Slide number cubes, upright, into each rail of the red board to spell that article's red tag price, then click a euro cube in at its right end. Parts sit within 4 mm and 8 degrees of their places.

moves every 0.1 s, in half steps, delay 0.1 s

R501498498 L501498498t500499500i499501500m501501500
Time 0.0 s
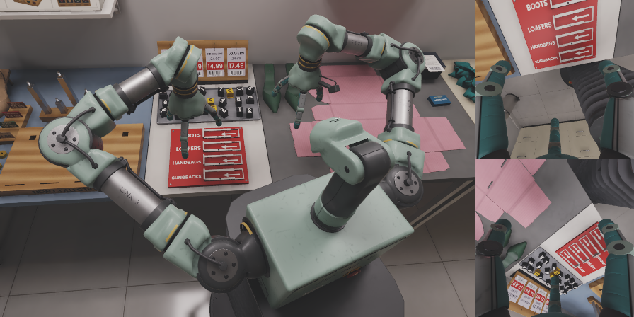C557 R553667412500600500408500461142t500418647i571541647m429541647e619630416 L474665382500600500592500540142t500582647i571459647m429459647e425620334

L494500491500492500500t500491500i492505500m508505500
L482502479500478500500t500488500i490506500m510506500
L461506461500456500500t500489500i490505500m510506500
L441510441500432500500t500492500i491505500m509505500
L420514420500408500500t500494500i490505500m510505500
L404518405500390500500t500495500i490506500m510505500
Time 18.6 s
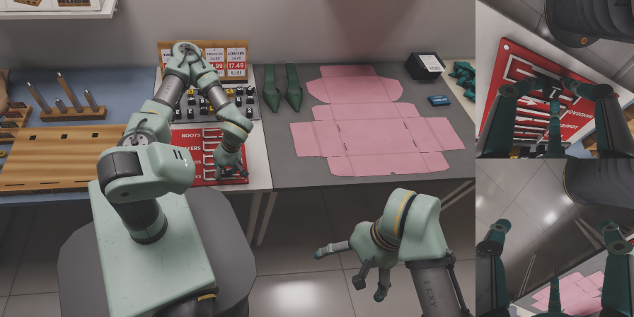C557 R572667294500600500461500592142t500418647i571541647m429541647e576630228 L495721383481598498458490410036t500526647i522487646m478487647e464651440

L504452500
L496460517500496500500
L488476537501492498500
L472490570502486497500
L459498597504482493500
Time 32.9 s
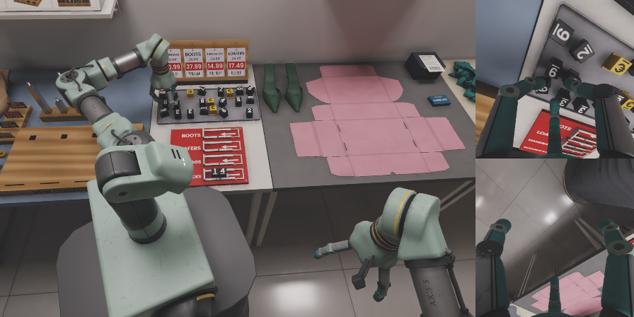C557 R572667294500600500461500592142t500418647i571541647m429541647e576630228 L438716462500600499547501588036t500526646i522487647m478487647e385662416

hold
hold
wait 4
L500496496
hold
hold
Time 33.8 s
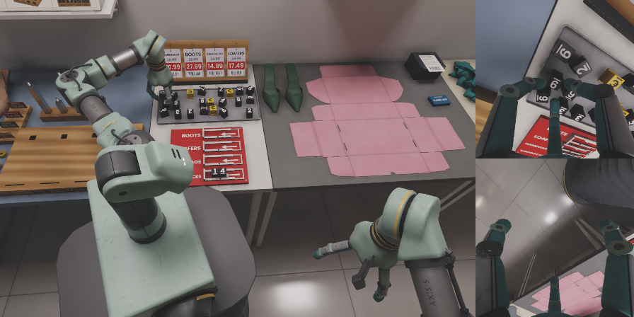C557 R572667294500600500461500592142t500418647i571541647m429541647e576630228 L435716466500600500544500590036t500526646i522487647m478487647e385661417

hold
L499496497
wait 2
L501514498501496498500
L500532500501494498500
L500540500
L498536499
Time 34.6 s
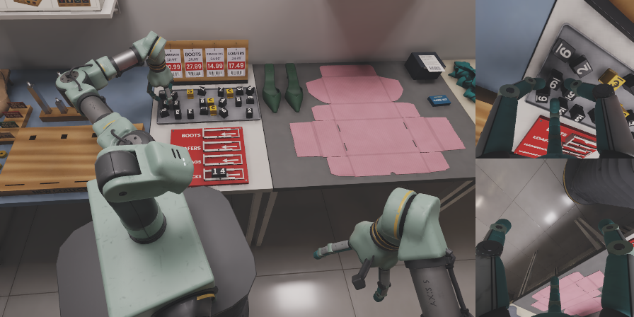C557 R572667294500600500461500592142t500418647i571541647m429541647e576630228 L435717466500600500542500591036t500526646i522487647m478487647e385662416

L498522499
hold
hold
L499498497
hold
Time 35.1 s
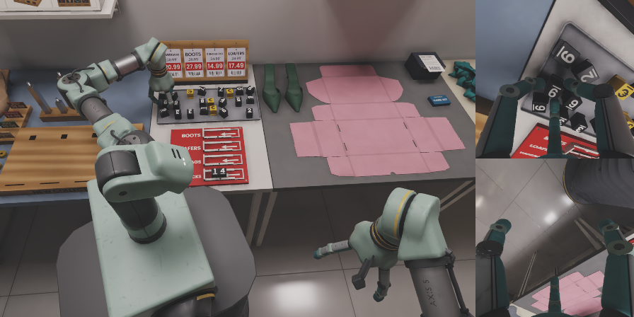C557 R572667294500600500461500592142t500418647i571541647m429541647e576630228 L435722466500600500541500591036t500526646i522487647m478487647e385663416

hold
Lt500496501i495503500m504503500
hold
Lt500496500m504503500
Lt500494500i495503500m505503500
Lt500496498i496503498m504502498
Lt500493497i492505496m508504496
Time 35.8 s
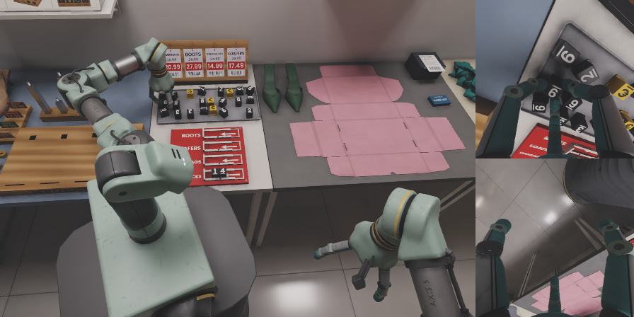C557 R572667294500600500461500592142t500418647i571541647m429541647e576630228 L435722466500600500541500591028t500522647i518489648m481489647e385664416

L499484497t500493496i491506495m509505495e503502502
L499458497e504492505
L506438490500508500500t500494498i492503497m509506496e502484504
L517436478500522500500m508506496
L539446454500548500500
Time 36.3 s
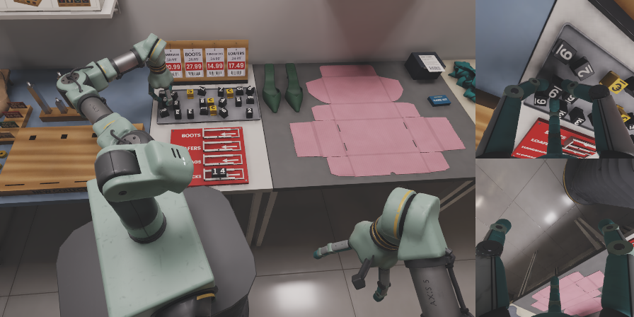C557 R572667294500600500461500592142t500418647i571541647m429541647e576630228 L435718466500600500541500591026t500521646i517491646m481488646e385663416

L562462430500576500500
L583476404499602502500e515480517
L600488386499624502500e524480525
L610494373499636502500e541484536
L616498368499644502500i492502497m508506496e558484547
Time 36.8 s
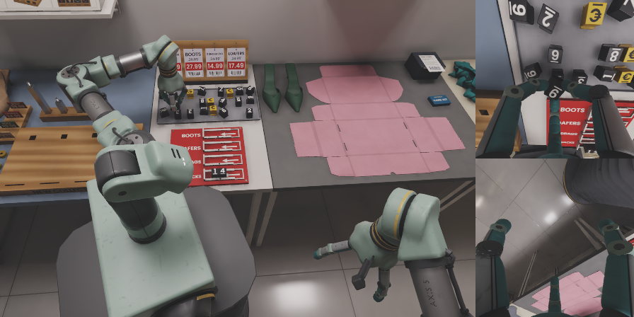C557 R572667294500600500461500592142t500418647i571541647m429541647e576630228 L449711451500600500584500553026t500521646i517491646m481489646e386658418

L618498364497646501500
L618500364497646501500
L616500363497646501500
L616500363497646501500
L616498363497646501500
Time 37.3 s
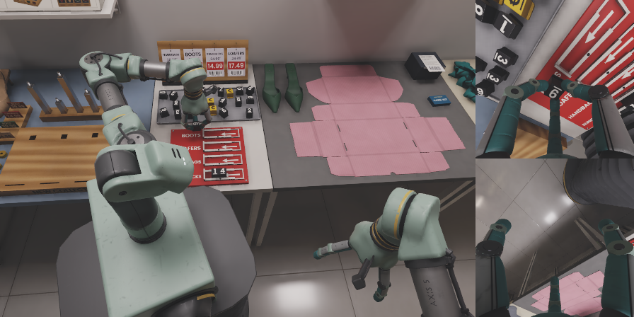C557 R572667294500600500461500592142t500418647i571541647m429541647e576630228 L472712426498600501592502461026t500521646i517490646m480489647e400654429

L618498364494646501500
L618498364494646501500e704476548
L618498364494646501500
L612498370496638500500
L600498381496626500500
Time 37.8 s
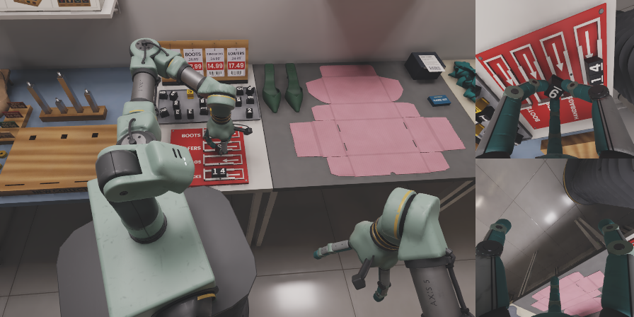C557 R572667294500600500461500592142t500418647i571541647m429541647e576630228 L495712401497600500519501402026t500521646i516490646m480489647e435650440

L582498403496604500500
L559498426497578501500
L537498453498550499500
L519498474498526499500
hold
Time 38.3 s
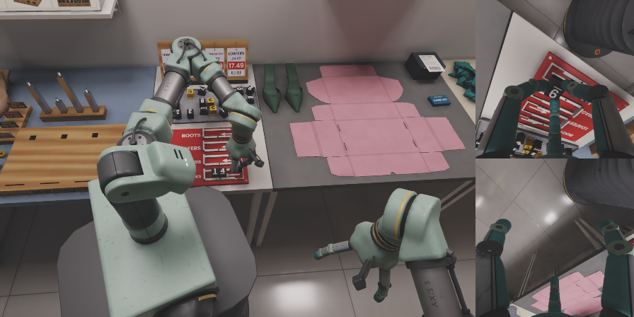C557 R572667294500600500461500592142t500418647i571541647m429541647e576630228 L509712385497600500460499408026t500521646i516490646m480489647e466646439

hold
Li493501497
hold
hold
hold
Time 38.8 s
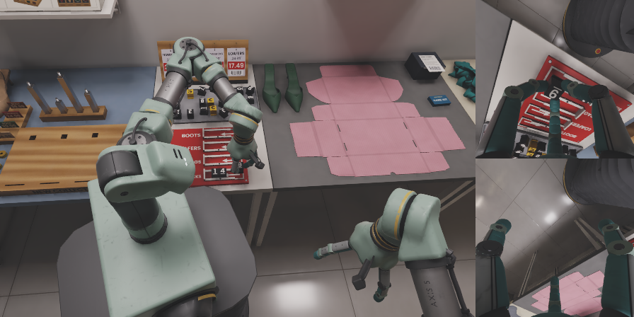C557 R572667294500600500461500592142t500418647i571541647m429541647e576630228 L510712384497600500458498409026t500520646i516489646m480489647e468646439

hold
L497498501
hold
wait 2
L497514498t499495498i495503498m510506496
L497530498499498502500
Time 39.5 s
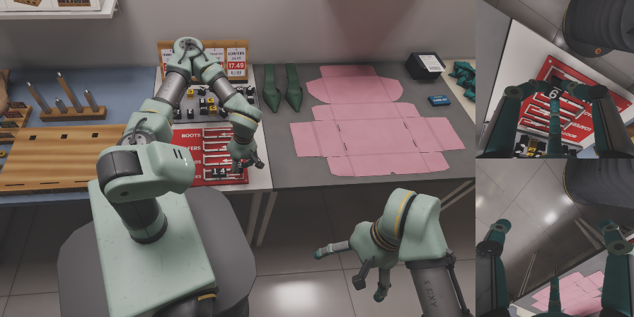C557 R572667294500600500461500592142t500418647i571541647m429541647e576630228 L510712384497600500458498409026t500520646i516489646m480489647e467646439

L497540498
L497538498
L497526498
L495516497
L497510498
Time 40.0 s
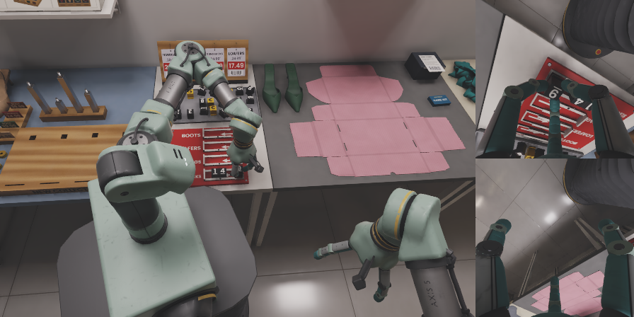C557 R572667294500600500461500592142t500418647i571541647m429541647e576630228 L510719384496600499459497409026t500520646i517490646m480489647e468650439

L498510499
L498508499
hold
hold
hold
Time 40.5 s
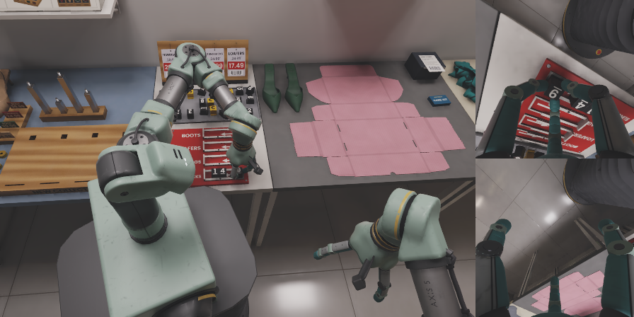C557 R572667294500600500461500592142t500418647i571541647m429541647e576630228 L509721384496600499459498409026t500520646i517490646m480489647e468651439

Lt500496499i495501499m508505497
Lt500499500i498500500m503502499
Lt500501500i501500500m499500500
Lt500502500i502499500m498499500
L498500499t500503500i503498500m497498500
Lt500503500i503498500
Li503498500
Lt500502500i503499500m500500499
L498498499499500502500m501500500
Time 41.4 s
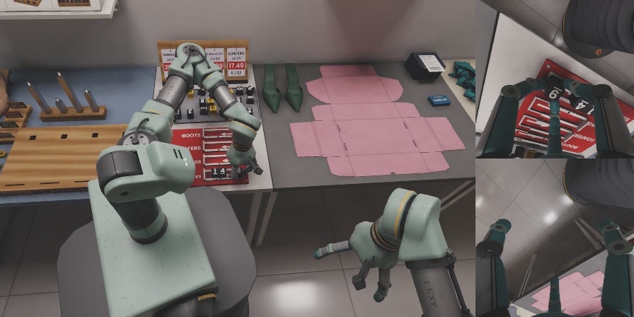C557 R572667294500600500461500592142t500418647i571541647m429541647e576630228 L509721384496600499459498409035t500525647i521487647m477487647e468651439

L500498500500502512500
L500500500500502519500
L489500498500502522500
L473500497
L451498495500500512500
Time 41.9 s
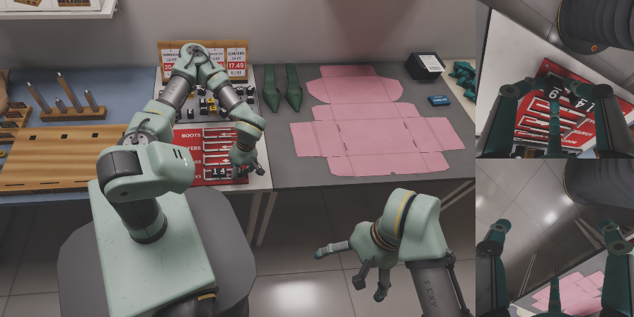C557 R572667294500600500461500592142t500418647i571541647m429541647e576630228 L509721384489599499458494409036t500526647i522487647m478487647e471651438

L435498494499500509500
L431496493499500509500
L437498495499500509500
L457498496
hold
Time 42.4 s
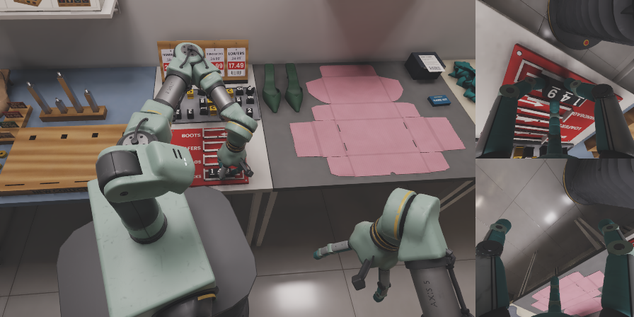C557 R572667294500600500461500592142t500418647i571541647m429541647e576630228 L498721383482598498458491410036t500526647i522487647m478487647e467651439

hold
hold
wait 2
L501488498
L506476499
L508460498
